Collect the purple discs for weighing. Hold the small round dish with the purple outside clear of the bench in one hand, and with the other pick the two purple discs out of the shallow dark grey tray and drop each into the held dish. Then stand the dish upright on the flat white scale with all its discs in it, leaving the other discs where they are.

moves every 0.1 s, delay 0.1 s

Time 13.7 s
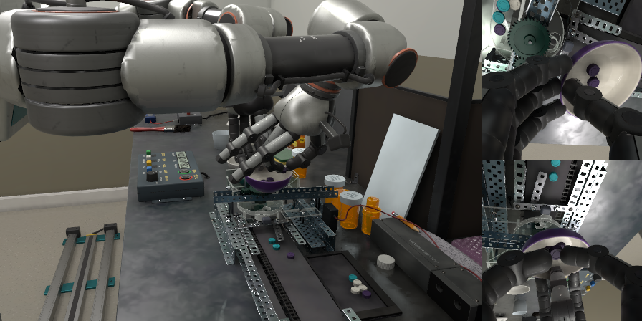C519 R512557412470591529415488448005t500483629i523602629m500506635r477602629e464511344 L504560429510598482546479414000t500509644i523499644m500494647r477498645e450497507

R493505512
R498502504
Li500503498m500511494
hold
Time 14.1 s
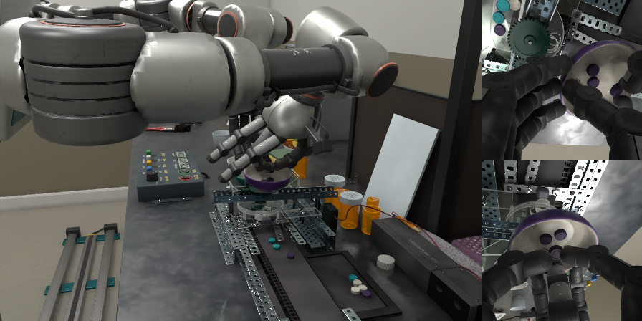C519 R509559416469590530415488448005t500483629i523602629m500506635r477602629e464512345 L504560429510598482546479414000t500509644i523499644m500494647r477498645e450497507

hold
Rm500499500
Rt500499500m500501500
Rt500498500m500502500
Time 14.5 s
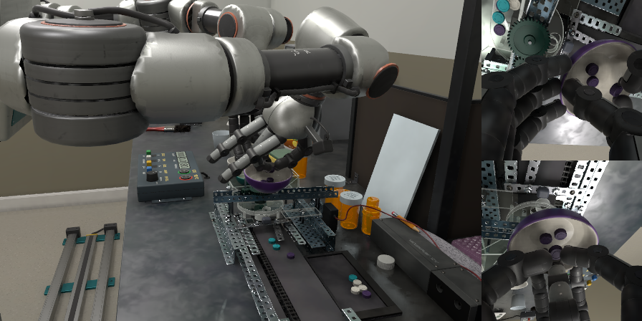C519 R509559416469590531415488448005t500483629i523602629m500506635r477602629e464512345 L504560429510598482546479414000t500509644i523498644m500493646r477499645e450497507

Rt500497500m500503500
Rt500494500m500510498
Rt500496500m500509497
Rt500499500m500506497
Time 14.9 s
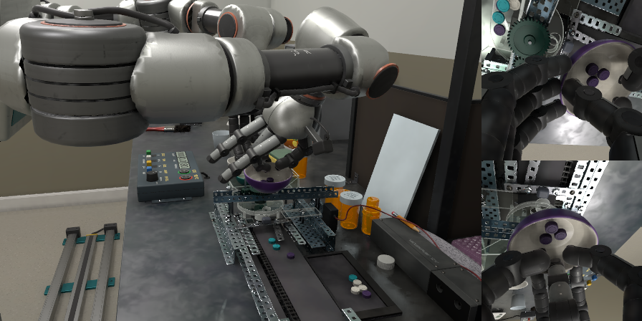C519 R509559416469590531415488448014t500480629i523602629m500512634r477602629e464512345 L504560429510598482546479414000t500509644i523498644m500493646r477499645e450497507

Rt500503499m500502498
R501499497t500504500m500500499
R508495486497499498500t500504500
R515493473494497496500t500503500
